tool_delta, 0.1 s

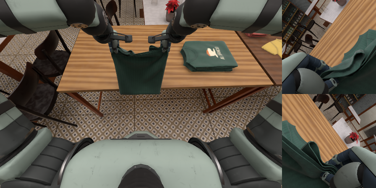R 100 316 375, 2 100 0, -3 0 100, 0, tips 13 39 101, 19 49 106, 3 46 104, -10 42 103. L -108 312 367, 0 100 0, 2 0 -100, 0, tips 14 -37 102, 19 -50 106, 3 -49 105, -10 -43 102. Base. Head 0 63. Camera 1399, 0 89 45, 100 0 0

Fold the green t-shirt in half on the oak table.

R500508503t505528482i497476488m501491496r500500500 L500492503t504471482i497523489m501512494r500500500 B500500500
